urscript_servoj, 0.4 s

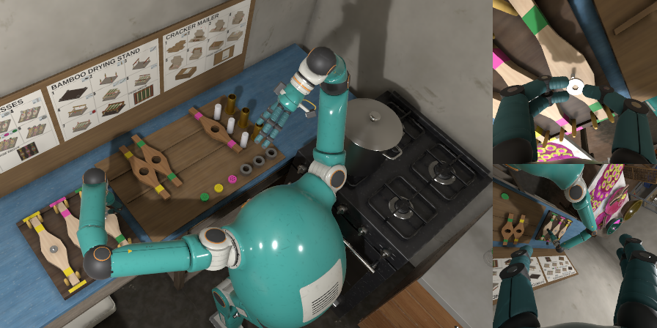R joints 169 53 -50 79 -37 93 154, 182 37 636, 0 67 -75, -64 58 51, 126, tips 0 -75 146, 12 74 147, -12 74 147. L joints 97 97 -76 103 -79 80 -94, 473 409 78, -1 -1 -100, -55 -84 1, 17, tips 0 19 130, 12 -16 131, -12 -15 131. Torso joints 397. Base. Camera -300 628 1600, 36 -42 -83, -61 -78 13
servoj([2.9547, 0.9187, -0.8812, 1.3775, -0.6387, 1.6221, 2.6892]) # right
rq_move(0) # right
set_thumb([0.000, -0.075, 0.146]) # right
set_index([0.012, 0.074, 0.147]) # right
set_middle([-0.012, 0.074, 0.147]) # right
servoj([1.6894, 1.6895, -1.3275, 1.8052, -1.3812, 1.4035, -1.6420]) # left
rq_move(220) # left
set_thumb([0.000, 0.019, 0.130]) # left
set_index([0.012, -0.016, 0.131]) # left
set_middle([-0.012, -0.015, 0.131]) # left
set_torso([0.397])
set_base([0.000, 0.000, 0.0000])

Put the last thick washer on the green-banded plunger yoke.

servoj([1.6857, 1.6888, -1.3304, 1.7995, -1.3874, 1.3977, -1.6473]) # left
rq_move(250) # left
set_thumb([0.000, 0.016, 0.128]) # left
set_index([0.012, -0.013, 0.129]) # left
set_middle([-0.012, -0.013, 0.130]) # left
set_base([0.000, 0.000, 0.0001])
